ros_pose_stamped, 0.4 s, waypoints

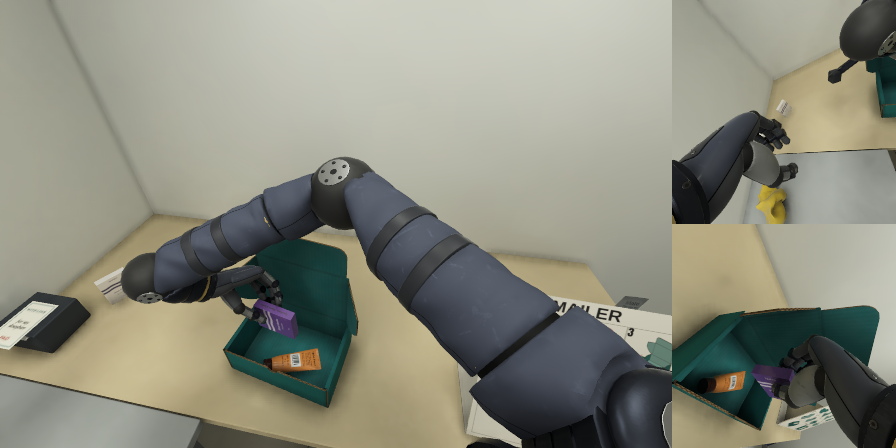R 491 -73 176, -44 -38 -81, 67 -74 -2, 13, tips 16 30 125, 21 59 126, 4 59 125, -12 57 122, -28 55 110. L 472 281 310, 4 -1 -100, -98 21 -4, 31, tips 15 -24 125, 21 -70 125, 4 -70 125, -13 -71 121, -27 -73 109. Base. Head -28 38. Camera 127 -40 660, 70 -37 -62, -47 -88 0
right_pose: {position: {x: 0.4909, y: -0.0734, z: 0.1763}, orientation: {x: 0.888, y: 0.342, z: -0.290, w: 0.103}}
right_gripper: {position: 0.0134}
right_thumb: {thumb_x: 0.0157, thumb_y: 0.0303, thumb_z: 0.1246}
right_index: {index_x: 0.0209, index_y: 0.0586, index_z: 0.1261}
right_middle: {middle_x: 0.0038, middle_y: 0.0587, middle_z: 0.1250}
right_ring: {ring_x: -0.0123, ring_y: 0.0573, ring_z: 0.1219}
right_little: {little_x: -0.0280, little_y: 0.0548, little_z: 0.1096}
left_pose: {position: {x: 0.4718, y: 0.2812, z: 0.3104}, orientation: {x: -0.629, y: 0.777, z: -0.017, w: 0.013}}
left_gripper: {position: 0.0310}
left_thumb: {thumb_x: 0.0154, thumb_y: -0.0238, thumb_z: 0.1247}
left_index: {index_x: 0.0211, index_y: -0.0696, index_z: 0.1254}
left_middle: {middle_x: 0.0038, middle_y: -0.0700, middle_z: 0.1254}
left_ring: {ring_x: -0.0125, ring_y: -0.0708, ring_z: 0.1212}
left_little: {little_x: -0.0275, little_y: -0.0726, little_z: 0.1087}
base: {forward: 0.0000, left: 0.0000, turn_left: 0.000}
head: {pan: -0.490, tilt: 0.662}

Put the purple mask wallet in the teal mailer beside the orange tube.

right_pose: {position: {x: 0.5043, y: -0.0696, z: 0.1669}, orientation: {x: 0.888, y: 0.341, z: -0.286, w: 0.111}}
right_gripper: {position: 0.0003}
right_thumb: {thumb_x: 0.0156, thumb_y: 0.0428, thumb_z: 0.1213}
right_index: {index_x: 0.0204, index_y: 0.0497, index_z: 0.1231}
right_middle: {middle_x: 0.0037, middle_y: 0.0577, middle_z: 0.1250}
right_ring: {ring_x: -0.0120, ring_y: 0.0546, ring_z: 0.1209}
right_little: {little_x: -0.0280, little_y: 0.0549, little_z: 0.1096}
left_pose: {position: {x: 0.4711, y: 0.2805, z: 0.3108}, orientation: {x: -0.629, y: 0.777, z: -0.018, w: 0.013}}
left_thumb: {thumb_x: 0.0153, thumb_y: -0.0236, thumb_z: 0.1247}
left_index: {index_x: 0.0211, index_y: -0.0693, index_z: 0.1253}
left_middle: {middle_x: 0.0038, middle_y: -0.0694, middle_z: 0.1254}
left_little: {little_x: -0.0275, little_y: -0.0722, little_z: 0.1092}
base: {forward: 0.0001, left: 0.0000, turn_left: 0.000}
head: {pan: -0.488, tilt: 0.663}
